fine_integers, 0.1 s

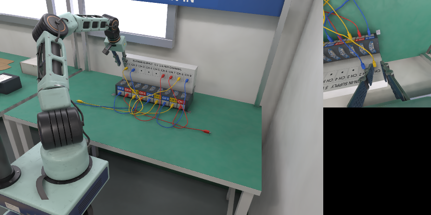R 753 190 195, 50 6 -86, -10 100 1, 26. Base. Camera -406 -434 674, 82 26 -50, 34 -94 6
75270,18983,19467,-1257,26099,436,2595,0,0,0

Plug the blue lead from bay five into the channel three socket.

72923,21439,19567,-3191,25959,959,2595,5,1,0
